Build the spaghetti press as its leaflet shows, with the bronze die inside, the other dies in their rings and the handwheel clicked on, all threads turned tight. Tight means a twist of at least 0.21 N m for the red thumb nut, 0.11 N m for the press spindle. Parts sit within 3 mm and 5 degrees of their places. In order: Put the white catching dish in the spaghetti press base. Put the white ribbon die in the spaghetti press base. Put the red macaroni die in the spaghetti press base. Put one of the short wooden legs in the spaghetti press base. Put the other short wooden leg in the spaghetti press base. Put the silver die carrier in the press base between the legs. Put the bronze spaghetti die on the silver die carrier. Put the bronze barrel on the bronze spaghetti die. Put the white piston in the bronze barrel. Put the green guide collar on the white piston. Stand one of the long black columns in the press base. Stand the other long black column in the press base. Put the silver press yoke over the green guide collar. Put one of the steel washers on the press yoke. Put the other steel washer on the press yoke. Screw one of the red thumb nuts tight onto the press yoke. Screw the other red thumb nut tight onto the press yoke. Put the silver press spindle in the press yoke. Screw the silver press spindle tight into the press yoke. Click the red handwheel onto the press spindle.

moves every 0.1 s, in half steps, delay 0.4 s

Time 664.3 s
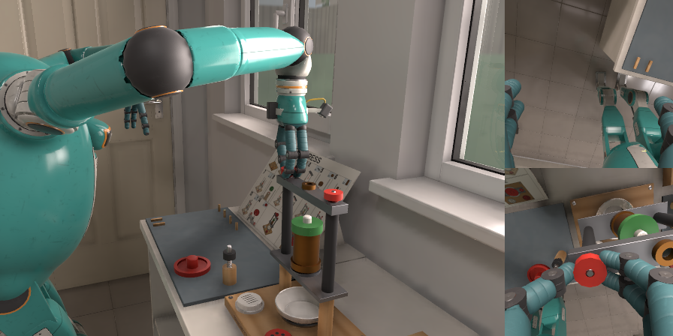C516 R518557445499600499493499400021t500480645i512518646m488518646e468506393 L405561586500600501556501417126t500575645i512426647m488426647e340511620

R504500496499614499500
R504500496499614499500e500494500
R504500496499614499500
R502500496500614497500m500476489
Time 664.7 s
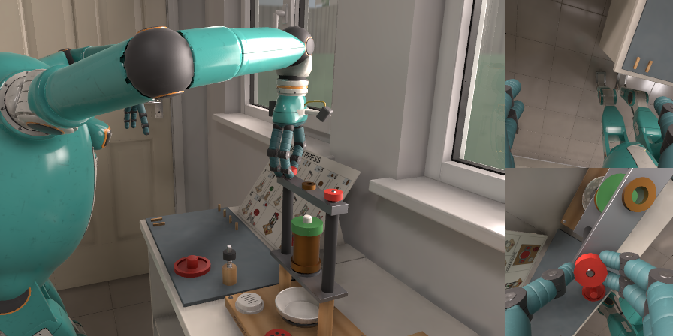C516 R519557445499600499429499430021t500480644i512518646m488519646e468506393 L405561586500600501556501417126t500575645i512426647m488426647e340511620

R501500499500616497500i500481492m500470487
R503500500499606499500m500467485
R503500500499570499500
R503500500500526497500
